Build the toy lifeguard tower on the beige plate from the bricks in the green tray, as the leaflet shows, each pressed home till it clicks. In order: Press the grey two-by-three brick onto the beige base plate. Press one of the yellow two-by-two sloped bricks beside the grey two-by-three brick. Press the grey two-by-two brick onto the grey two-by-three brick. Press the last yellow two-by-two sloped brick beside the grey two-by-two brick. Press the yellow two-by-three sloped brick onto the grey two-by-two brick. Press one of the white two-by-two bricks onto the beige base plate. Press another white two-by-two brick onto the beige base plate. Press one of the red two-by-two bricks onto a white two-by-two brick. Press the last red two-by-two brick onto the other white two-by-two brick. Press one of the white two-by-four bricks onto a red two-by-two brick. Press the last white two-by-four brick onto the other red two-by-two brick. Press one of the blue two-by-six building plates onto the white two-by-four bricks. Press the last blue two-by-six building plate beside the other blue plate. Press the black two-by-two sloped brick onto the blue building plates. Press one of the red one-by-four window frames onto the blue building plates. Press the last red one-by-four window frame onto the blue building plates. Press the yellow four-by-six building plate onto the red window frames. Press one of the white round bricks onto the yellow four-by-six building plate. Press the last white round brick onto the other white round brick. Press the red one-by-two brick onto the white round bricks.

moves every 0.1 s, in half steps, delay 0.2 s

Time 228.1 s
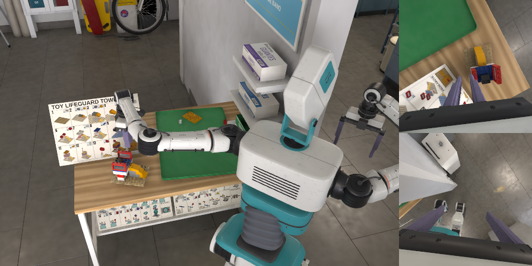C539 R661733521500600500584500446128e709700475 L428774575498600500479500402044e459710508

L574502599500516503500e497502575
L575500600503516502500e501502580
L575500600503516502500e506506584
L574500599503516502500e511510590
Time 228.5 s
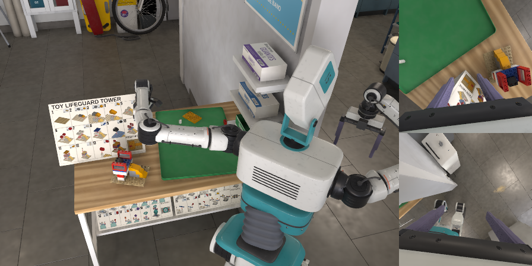C539 R661733521500600500584500446128e709700475 L445774597496600501467499405074e459710524

L574502599502516504500e518510590
L575504597502518504500e524518592
L575514597503518502500
L574530599503516502500
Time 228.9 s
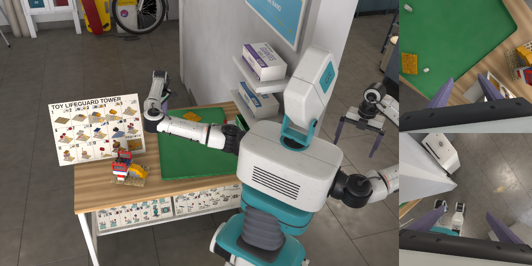C539 R661733521500600500584500446128e709700475 L461774618494600502456499410074e463713545

L574548599503516502500
L575558600503516502500
L574562599505516504500
L572562598505516504500
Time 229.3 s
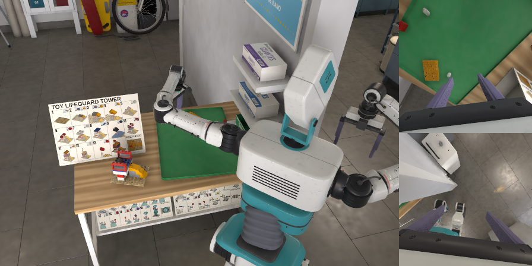C539 R661733521500600500584500446128e709699475 L478782640493600504445500417074e474718566

L564552589503516502500
L554540575503512502500
L535522550503508502500
L517508527503504502500
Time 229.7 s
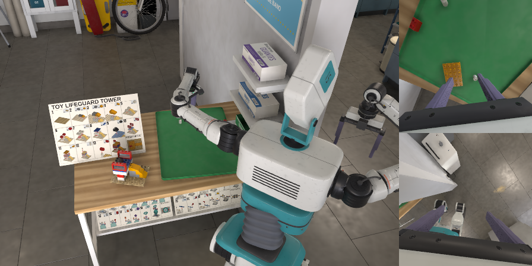C539 R661733521500600500584500446128e709699475 L494794660492600506435499424074e493725583

hold
hold
L497500500
hold
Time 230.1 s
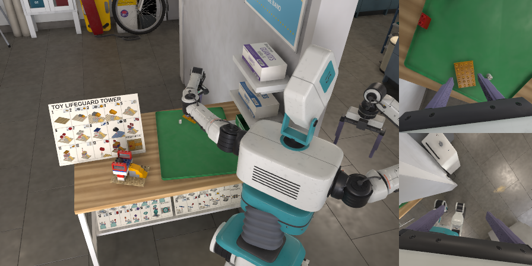C539 R661733521500600500584500446128e709699475 L497796665491599507434500425074e497726585

hold
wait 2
L499522502
L499540502
L502540501
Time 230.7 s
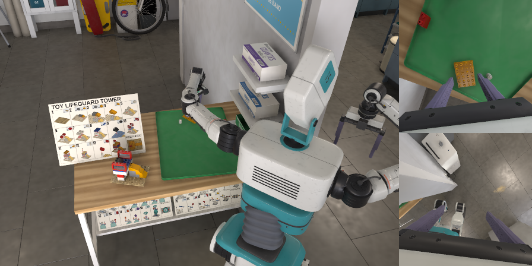C539 R661733521500600500584500446128e709699475 L497798665491599508434500425074e497727586

L500528500
L500514500
hold
hold
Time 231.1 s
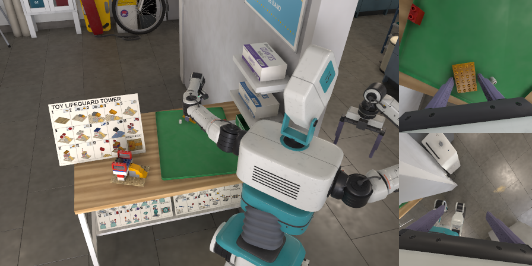C539 R661733521500600500584500446128e709699475 L497804666491599508434500425074e498729586

L500500500500502500460
L500500500500502500460
L500500500500500500460
hold
L500500500500500500460
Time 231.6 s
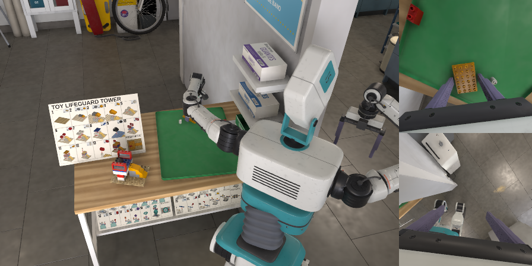C539 R661733521500600500584500446128e709699475 L497804666491599508433500426074e498729586

L500500500500500500490
L500500500500500500490
L500500500500500500490
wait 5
L498490499
L495476494500496500500
L482456474500486500500
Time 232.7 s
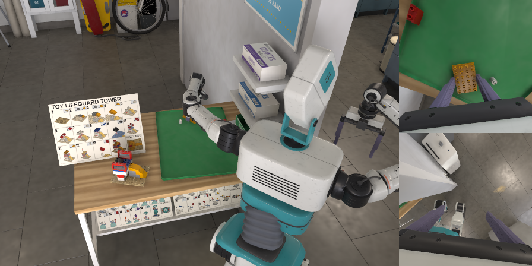C539 R661733521500600500584500446128e709699475 L497804666491599508433500426063e498729586

L467438454500474500500
L451426429500462500500
L439424411498452499500
L432424400498446499500
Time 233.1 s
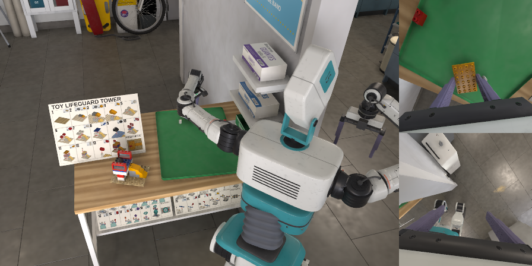C539 R661733521500600500584500446128e709699475 L492793658489599507444500417063e485723577

L430426399497446498500
L430432399497446498500
L430444399498444499500e450484419
L430468399498444499500
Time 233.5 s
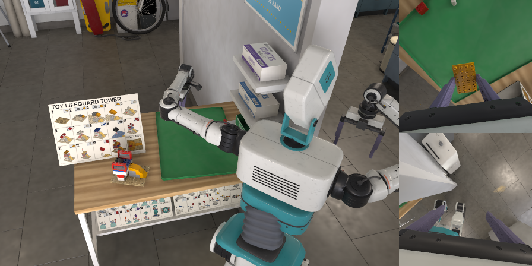C539 R661733521500600500584500446128e709699475 L477777637488599503481501402063e470716559

L429488401498446499500
L429498401497446500500
L432500400498446499500e477490416
L432500400498446499500e483494415
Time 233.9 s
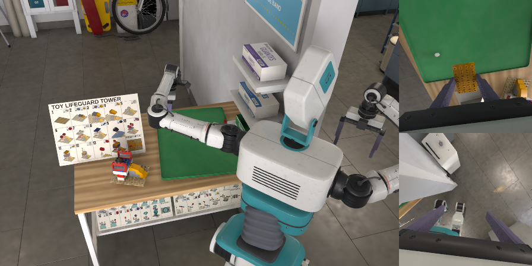C539 R661733521500600500584500446128e709700475 L462771615488599498522501403063e461712540

L432500400498446499500e489492417
L431500402498446499500e494494424
L431500402498446499500e499498424
L431500402500446500500e501500431
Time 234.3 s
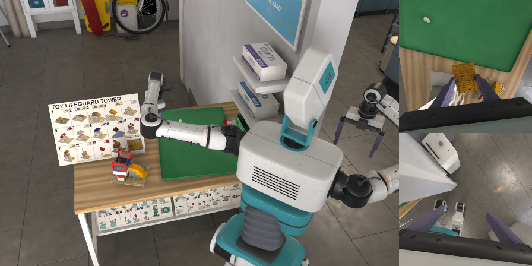C539 R661733521500600500584500446128e709700475 L446771593491599493560500420063e459711521

L431500402499446502500
L431504402499446502500
L434510404499448502500e508502449
L440518413500454500500e509510454
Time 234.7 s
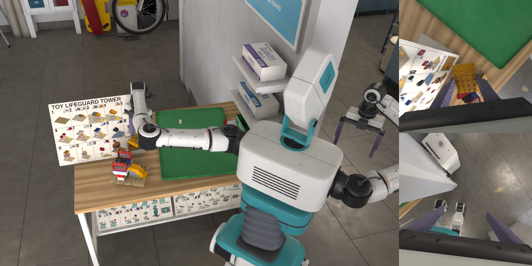C539 R661733521500600500584500446128e709700475 L431771572494599490587500451063e460711506

L449524428500462500500e505512469
L467518454499474502500
L484510478499488502500
L493502492499496502500
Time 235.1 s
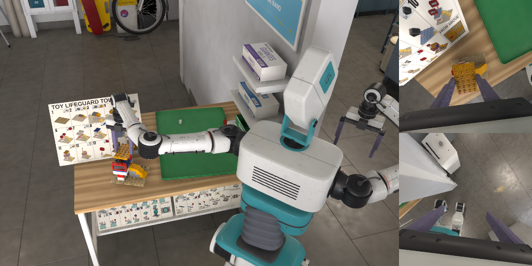C539 R661733521500600500584500446128e709700475 L419775554499599489598499482063e461713499

hold
L500500500
hold
hold
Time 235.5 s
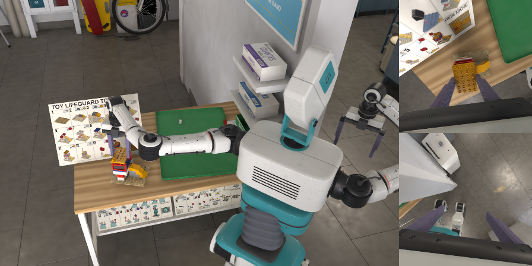C539 R661733521500600500584500446128e709700475 L418776552498599488599500486063e461713498

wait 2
L502504501
L502506501
L502508501
L501506498
L501504498
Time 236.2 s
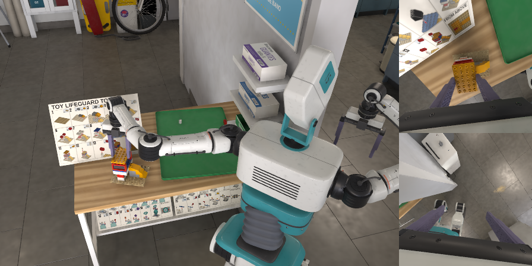C539 R661733521500600500584500446128e709700475 L418777552498599488599500486063e461713498

L501502498
L500502497
hold
L498502499
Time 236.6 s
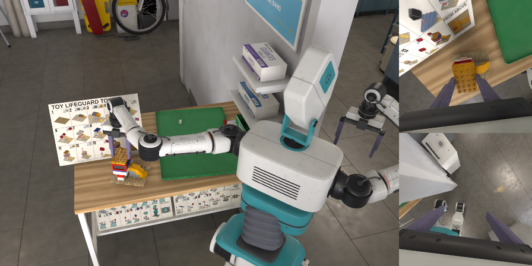C539 R661733521500600500584500446128e709700475 L418777552498599488599500486063e461713498

L497504500
hold
L499508502
L500516500
L500526500
L498532499
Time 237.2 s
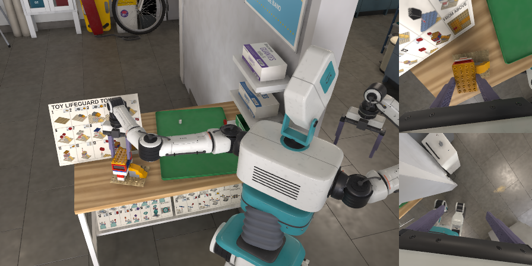C539 R661733521500600500584500446128e709700475 L418778552498599488599501486063e461713498

L498534499
L498534499
L498532499
L498518499
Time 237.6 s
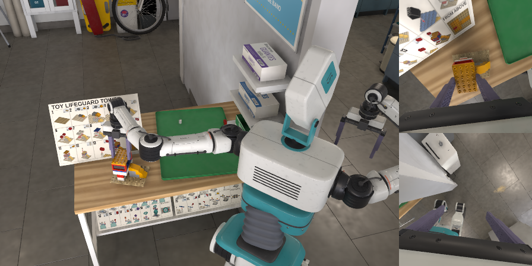C539 R662733521499600500584501446128e709700475 L418778552498599488599501486063e461714498

L500506500
L500502500
hold
hold
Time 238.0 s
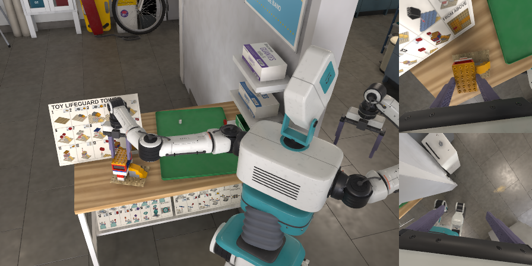C539 R661733521500600500584500446128e709700475 L418778552498599488599500486063e461713498

hold
L500502500500500500514
L500502500500500500509
hold
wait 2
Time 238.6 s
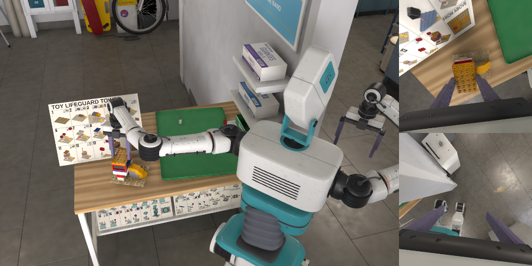C539 R661733521500600500584500446128e709700475 L418778552498599488599500486072e461713498

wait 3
L500490500
L500480500
L502472501e498492506
L504470505e499496504
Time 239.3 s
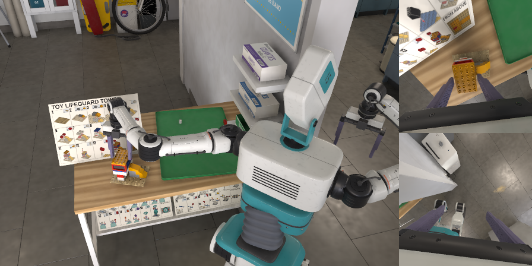C539 R661733521500600500584500446128e709700475 L418777552498599488599501486072e461712498

L519482519501498498500
L537494534501496498460
L555500558501494498460
L567500574503492500460
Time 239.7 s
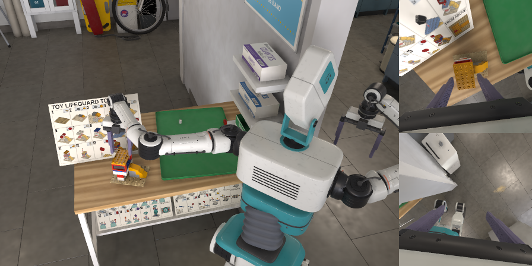C539 R661733521500600500584500446128e709700475 L421772555499599489599500487072e461711499

L574500585503492500500e491506543
L576500589503492500468e490510554
L574502592504492498500e492508558
L571500592506492499500e494504565
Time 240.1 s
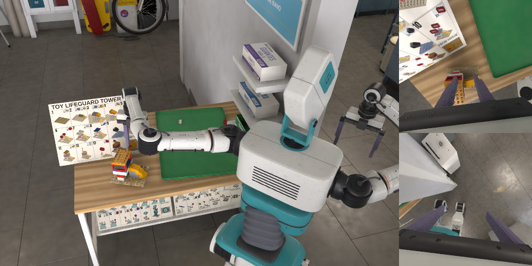C539 R661733521500600500584500446128e709700475 L436772572499600490600500492028e459712509

L567500594506492499500e498502570
L566502596503492500500e502504578
L562506598503492500500e507506585
L561512599504492501500e512512588
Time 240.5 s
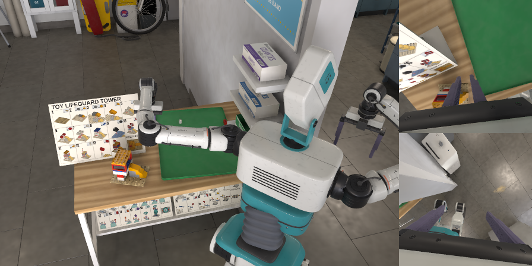C539 R661733521500600500584500446128e709700475 L451772592500600493600500499027e459713525

L557526601506492499500
L553542604506492499500
L550554604504492501500
L549558606504492501500
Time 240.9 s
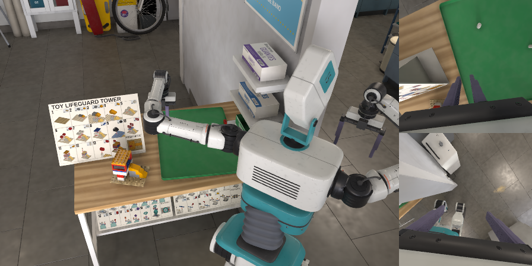C539 R661733521500600500584500446128e709699475 L465776614501600495600500505027e463715545

L546560606504492501500
L540558604506492502500
L532548595506494502500
L525536581506496502500
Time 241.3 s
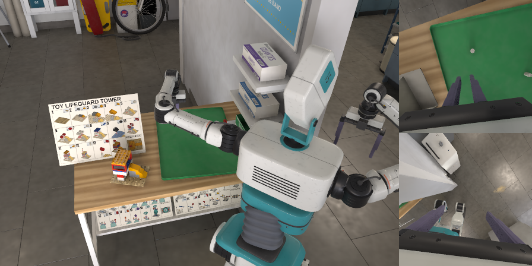C539 R661733521500600500584500446128e709699475 L476789638501600497599499512027e475719567

L515520553504496501500
L504508525
L498500509
hold
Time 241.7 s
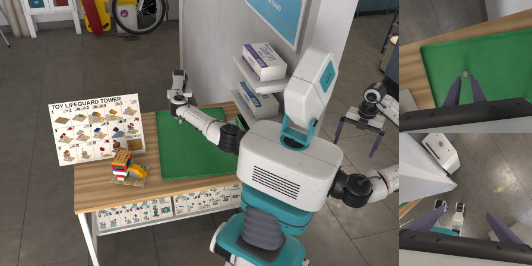C539 R661733521500600500584500446128e709699475 L481796652501600499599499515027e486723578

hold
hold
hold
hold
hold
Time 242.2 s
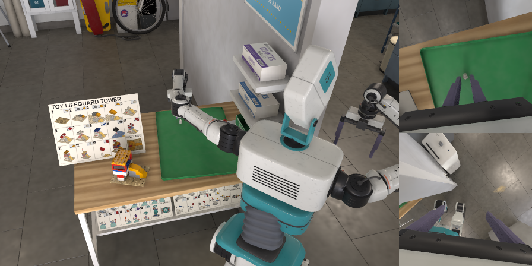C539 R661733521500600500584500446128e709699475 L481796653500600500599500515027e486723578

L498520499
L498536499
L500536500
L500524500
L500512500
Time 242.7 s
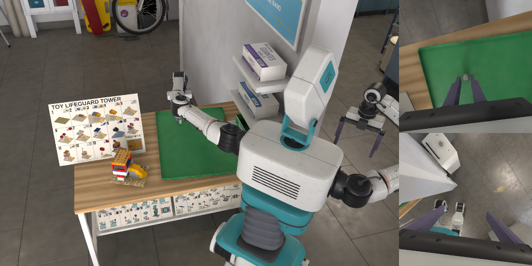C539 R661733521500600500584500446128e709699475 L481801653500600500599500515027e486724578

hold
hold
L500500500500500500473
hold
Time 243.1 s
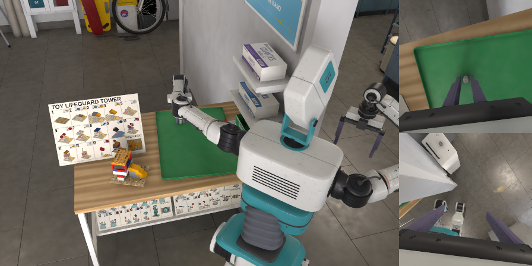C539 R661733521500600500584500446128e709699475 L481803653501600500599499515027e487725579

hold
hold
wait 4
L498492499
L495478494
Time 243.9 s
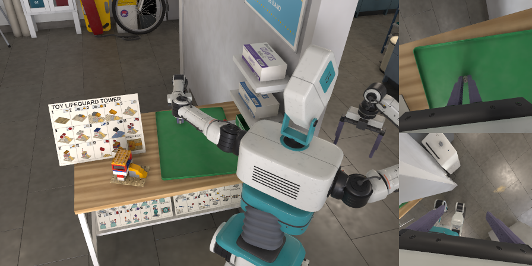C539 R661733521500600500584500446128e709699475 L481803653501600500599499515014e487725579

L483456475500498500500
L470438453500496500500
L454428431500496500500
L441426415498496499500
